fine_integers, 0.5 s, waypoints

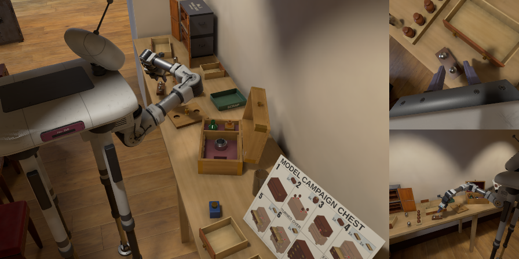R 599 493 95, 40 30 -86, 61 -79 1, 44. Base. Camera -56 -1166 1115, 36 70 -62, 88 -48 -3
59896,49253,9511,-27344,-9318,-7439,4399,0,0,0

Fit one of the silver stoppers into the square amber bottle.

60626,53709,6838,-26801,-10220,-7279,4399,4,3,0
